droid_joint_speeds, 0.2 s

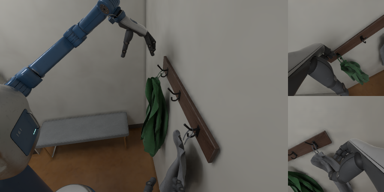R joints 62 75 -50 101 -78 35 -127, 803 -384 1579, 26 85 -46, 96 -27 5, 56, tips 22 28 177, 30 105 178, 6 105 178, -18 106 172, -39 108 155. L joints 118 38 -78 82 82 -95 43, 794 223 1793, 0 0 -100, -100 0 0, 136, tips 21 15 175, 30 -148 177, 6 -149 178, -18 -150 173, -40 -147 146. Torso joints 720. Camera 697 -612 2191, 12 76 -64, 99 -16 -1

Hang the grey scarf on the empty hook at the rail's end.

[-0.08, 0.13, 0.03, 0.10, 0.08, -0.05, -0.03, 0.59, 0.000, 0.000, 0.000, 0.000, 0.000, 0.000, 0.000, 0.000, 0.000, 0.000, 0.000, 0.000, 0.000, 0.000, 0.000, -0.01, -0.02, 0.00, -0.03, 0.00, 0.01, -0.01, 0.00, 0.000, 0.000, 0.000, 0.000, 0.000, 0.000, 0.000, 0.000, 0.000, 0.000, 0.000, 0.000, 0.000, 0.000, 0.000, 0.000]
